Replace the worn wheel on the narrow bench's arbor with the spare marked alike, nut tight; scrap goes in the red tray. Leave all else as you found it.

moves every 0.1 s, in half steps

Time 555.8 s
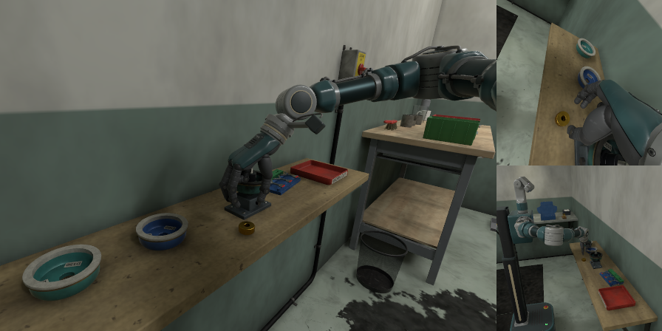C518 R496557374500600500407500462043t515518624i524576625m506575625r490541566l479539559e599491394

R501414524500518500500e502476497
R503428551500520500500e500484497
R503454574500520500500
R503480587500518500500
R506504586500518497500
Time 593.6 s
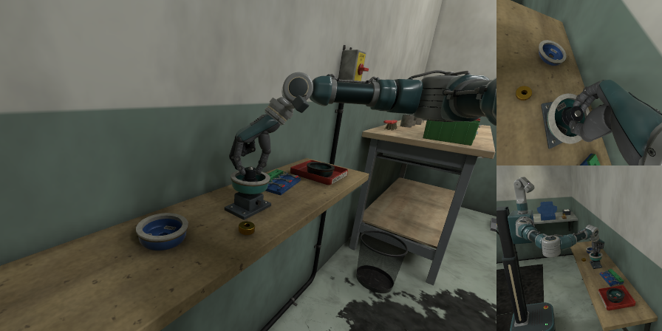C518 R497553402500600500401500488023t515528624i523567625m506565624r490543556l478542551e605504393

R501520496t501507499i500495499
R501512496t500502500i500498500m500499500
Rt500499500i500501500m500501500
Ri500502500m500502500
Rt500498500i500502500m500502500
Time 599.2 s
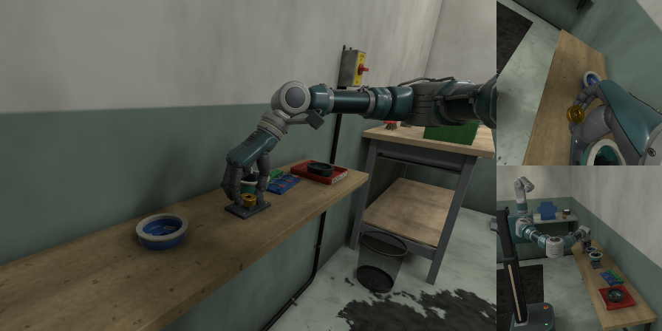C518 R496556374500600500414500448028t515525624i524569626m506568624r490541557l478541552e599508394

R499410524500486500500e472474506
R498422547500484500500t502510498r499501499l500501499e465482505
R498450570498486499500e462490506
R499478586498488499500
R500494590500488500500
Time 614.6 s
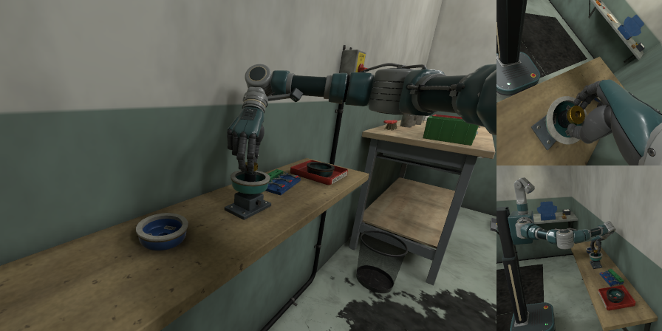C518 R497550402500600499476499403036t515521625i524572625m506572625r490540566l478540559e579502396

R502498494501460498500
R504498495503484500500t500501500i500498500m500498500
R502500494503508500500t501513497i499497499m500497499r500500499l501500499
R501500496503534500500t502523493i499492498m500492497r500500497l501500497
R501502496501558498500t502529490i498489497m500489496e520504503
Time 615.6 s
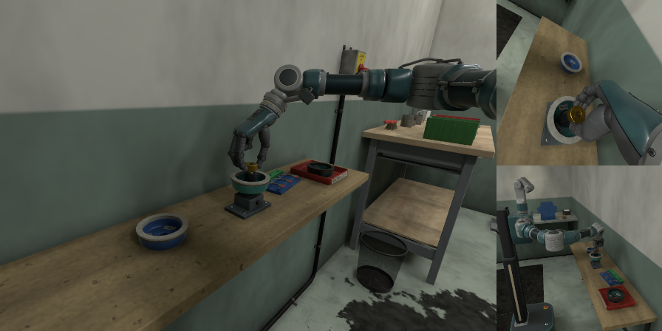C518 R497549402501600499407500464026t514526624i524567625m506567624r490540560l479541554e600498395

R501502498504586501500t504520494i499492498m500492497r500501497l500500498e519476495
R501502498503580500500t504516496i498494498m500494498l500500498
R501502498502578501500t503513497i499495499m500496499r500501498l500501498
R501502498502578501500t502511498e478478503
R501502498501578498500t501513497r499501499
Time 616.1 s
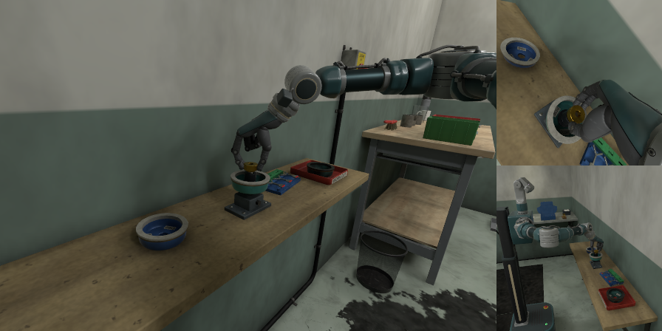C518 R497549402500600500407500536027t516525624i524568625m506568625r490541557l478542551e606491393

R500502497501580498500t501516496i498492498m500494498
R500500497503586500500t501515496i498493498r500501499e436486510
R501500498503594500500t502516496i498493498r500501499
R501500498503602500500t502517496i499492498m500494498e397484508
R500498497503608500500
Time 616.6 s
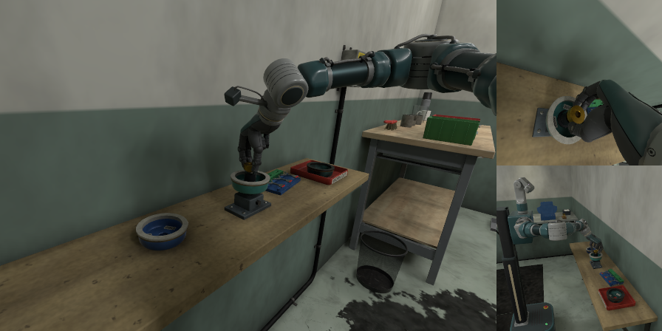C518 R497550401500600499467500594027t515525624i524567625m506567625r490543556l478542551e592487394

R500498497503612500500t502518495e377492497
R501498496502612501500
R501496496503612500500t503517495i498494498e386498483
R501496496501608498500t503516496e391476473
R501496496500594500500e405468468
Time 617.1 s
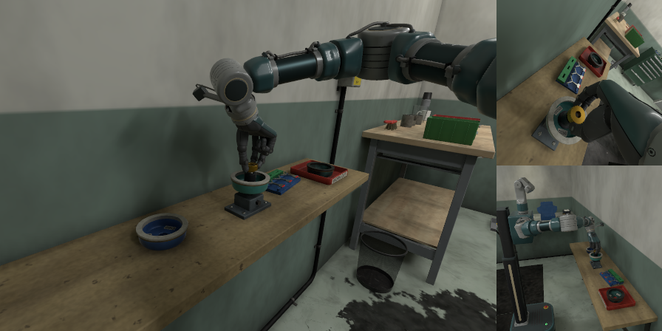C518 R497550401500600500563500578027t514525624i523567625m505567625r490543556l478542551e566483391

R501494496500576500500t502512498i499495499m500496499e426480472
R501494496500552500500t501503500i500498500m500499500e442490477
R501496496500530500500t500499500i500501500m500501500e458492482
R501496496499504502500t500499500i500501500
R501498496499480502500t501499500i500502500m500502500
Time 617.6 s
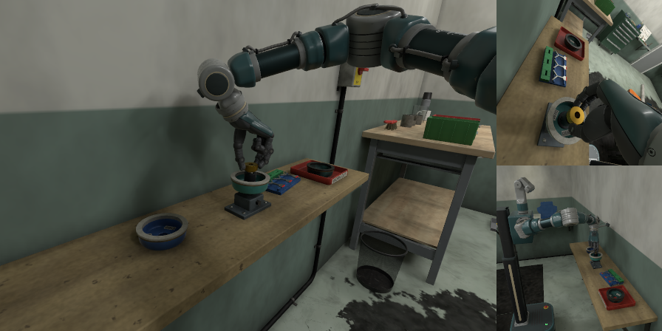C518 R497550402500600500583500556031t514522625i524569625m505569625r490543556l478542551e558476387

R501500496498454499500t500498500i500502500m500502500
R501502496498432499500t500497500i500503500m500503500
R502504497498412499500i500501500
R504502498500398500500t500499500i500501500r500498502l500499501
R502502497500392500500i500501500m501501500r500498506l501498505
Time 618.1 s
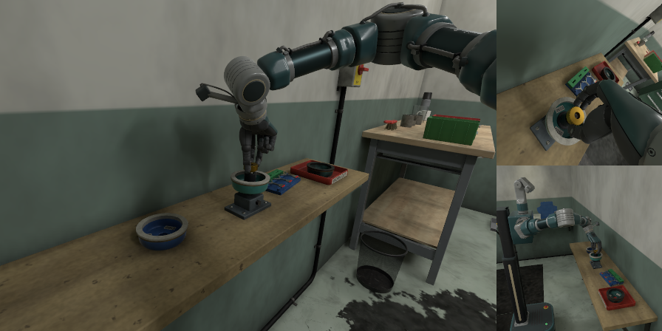C518 R497550402500600500520500598037t514520625i524571625m505572625r490541557l478541552e571474390

R500502497498390499500t501501500r500500505l500499504e578514514
R500502497497390500500i500501500r500500503l500499502
R500502497497392500500r500500502l501498503e583526507
R502502497497400500500r500500502
R501502496499406502500r500500502
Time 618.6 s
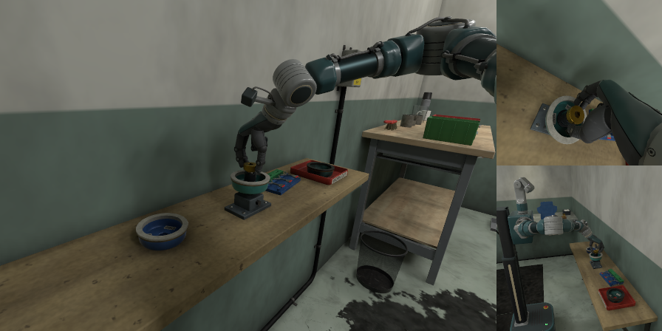C518 R497550402501600500428501570037t515521625i524572625m506572625r490541563l479538557e596479392

R501504496499414502500r500500502l500500502e528520500
R500502497497424500500r500500502
R500500497497430500500r500500502
R501500496497432500500l500501501e488540511
R501500496499430502500r500499501e480560515
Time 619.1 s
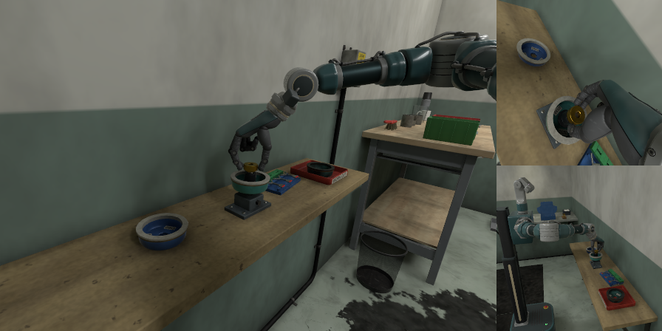C518 R497550402501600500400501508037t515521625i524572625m506572625r490541566l479539559e605485392

R501502496499428502500e469566516
R502502494500422500500e451568517
R501502493498410499500
R501500493497400500500
R499496494499394502500
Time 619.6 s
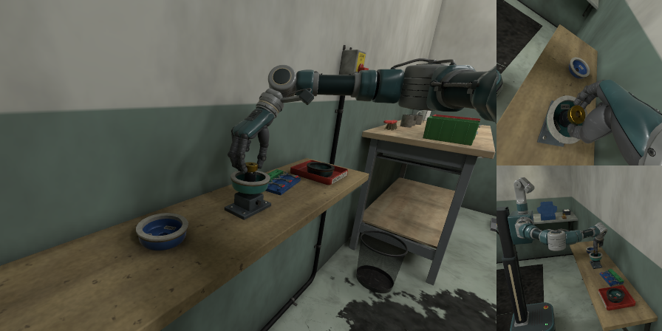C518 R497550402500600500426500432037t515521625i524572625m506572625r490540566l479539560e596498395

R501498493499394502500
R501498493498406499500
R502498494498426499500t500505500i500497500m500496500e393504494
R504498495500450500500t500506500i500496500m500495500
R504498495503472500500t500501499i500496500m500495500
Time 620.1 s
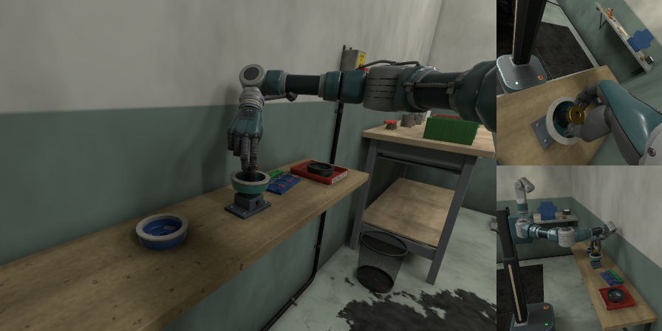C518 R497550402499600499486499401031t515522625i524569625m506568625r490540566l479539560e576500395

R502500494501488498500t500508498i500499500m500498499
Rt501519495i499494498m500494497r500500498l500500498
Rt503530490i499489496m499489495r500500497l501500497
R501500496503500500500t504538485i498484495m499484493r500500497
Rr500500497l501501497
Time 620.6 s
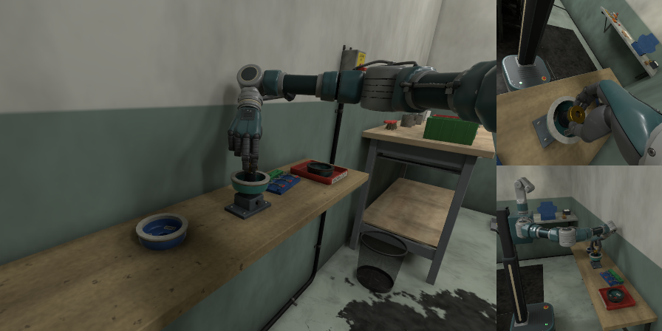C518 R497550402500600499489499401026t515526624i524567624m506567624r490540563l479539557e574500395

Rr500500497
R501500493500504500500t503532488i498486496m500486495r500500497l500500498
R501500493500512500500t503528490i498488497m500488496r500500497l500500498
R501500493501526498500t502523493i498491498m500491497l500500498
R501500493503548500500t501519495i499494499m500493498r500501497l500501498
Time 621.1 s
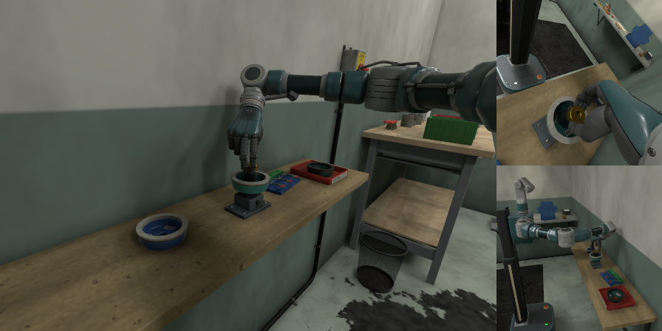C518 R497550402500600500475500403027t515525624i524567625m506567625r490540559l479540553e576500395

R499502494503572500500t501515496i499495499m500495498l500501498e540504504
R501504496503594500500t501512497i499497499m500496499
R501504496503604500500r499501499l500501499e567496497
R501504498502604501500t502517496i499495499m500494498
R501504498502600501500t503525493i499490498m500490497r500502500e546482493
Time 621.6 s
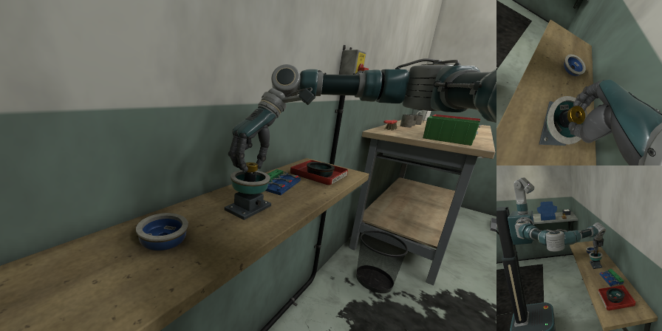C518 R497550402500600499410500457027t515525624i523568625m506567625r490541556l478542551e598498395

R501504498503592500500t503528491i499488497m500488496r500502499
R500504497503584500500t503528491i499487497e511474496
R501504498502578501500t503526492i498488497
R501504498503576500500t503525492i498490497m500489496
R501504498503578500500t502522494i498491498m500491498e471482505
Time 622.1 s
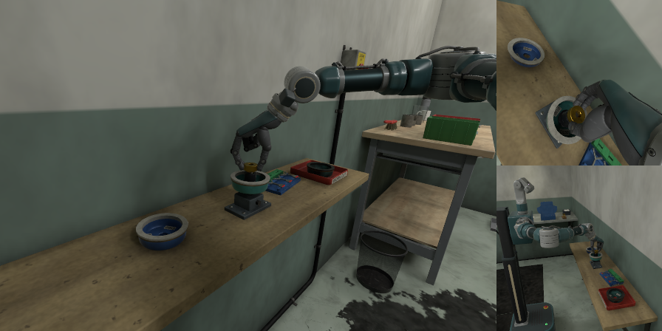C518 R497550401500600499405500530027t515525624i524567625m506567625r490543556l478542551e606492393

R501502498503580500500t502519495i499493498m500493498
R501502498503584500500t502518495
R501502498503590500500t501514497i499495499m500495498e426484510
R501500498503598500500
R501500498503606500500
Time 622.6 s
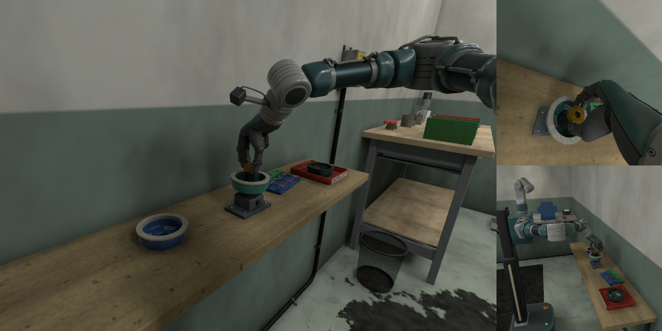C518 R497550401499600499459500591028t515524625i524568625m506567625r490543556l478542551e594487394

R502500497503610500500e376488499
R501498496501612498500
R501498496502612497500
R502498494501610498500e385490478
R502498494501600498500t503513497e400466469
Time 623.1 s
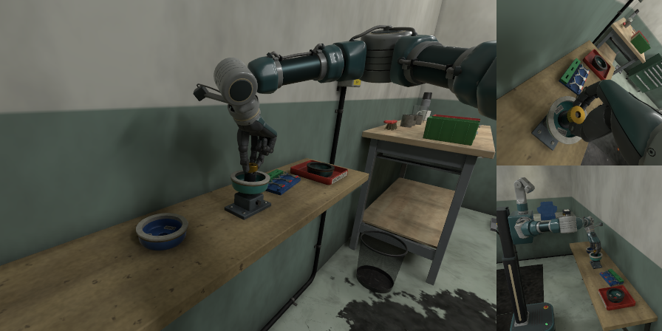C518 R497550401499600499557501582028t514525625i524568625m506568625r490543556l478542551e568484392

R502496494501586498500t502512498i499496499m500495499e414470467
R501496496503562500500t501505499i500498499m500498499
R501496496502536501500t499500500i500499500m500500499e456504485
R502498497500512500500t500499500i500501500m500500499e468490485
R501498496500490500500t500498500m500501500
